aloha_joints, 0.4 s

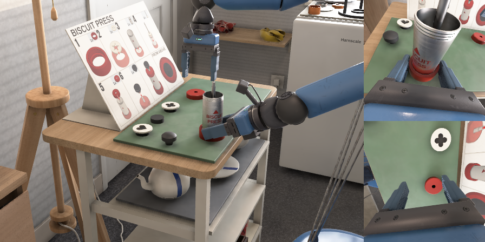R joints -15 22 67 7 -87 111, 552 -60 98, 1 14 -99, 99 -10 0, 78. L joints 1 -16 77 94 -17 77, 464 161 34, 85 -27 -45, -30 -95 0, 66. Torso joints 819. Base. Camera 273 1286 579, 22 -88 -42, -97 -24 0
[0.021, -0.280, 1.337, 1.646, -0.288, 1.338, 0.70, -0.260, 0.381, 1.177, 0.129, -1.513, 1.929, 0.83, 0.819, 0.000, 0.000, 0.000]

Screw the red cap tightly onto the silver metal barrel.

[0.020, -0.279, 1.336, 1.647, -0.286, 1.338, 0.61, -0.228, 0.455, 1.002, 0.003, -1.458, 1.531, 0.83, 0.819, 0.000, 0.000, 0.000]
